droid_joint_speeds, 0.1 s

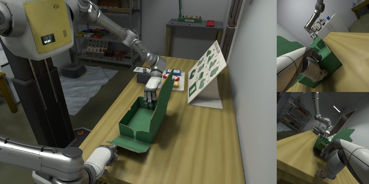R joints 30 51 -35 75 125 -71 -90, 572 -278 801, 0 45 -89, 0 89 45, 45, tips 13 20 134, 25 81 135, 7 81 135, -11 43 72. L joints 29 46 -44 103 86 -50 -56, 569 141 801, 15 -22 -96, -2 97 -22, 3, tips 17 -42 133, 26 -61 135, 2 -61 135, -11 -47 60. Torso joints 767. Base. Camera 875 -633 1403, -37 76 -54, 90 44 0

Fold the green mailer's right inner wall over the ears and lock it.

[0.13, -0.13, -0.11, 0.05, -0.18, 0.09, 0.15, 0.57, 0.000, 0.000, 0.000, 0.000, 0.000, 0.000, 0.000, 0.000, 0.000, 0.000, 0.000, 0.000, 0.00, 0.00, 0.00, -0.01, 0.01, 0.00, -0.01, 1.00, 0.000, 0.000, 0.000, 0.000, 0.000, 0.000, 0.000, 0.000, 0.000, 0.000, 0.000, 0.000, 0.000, 0.000, 0.000, 0.00]
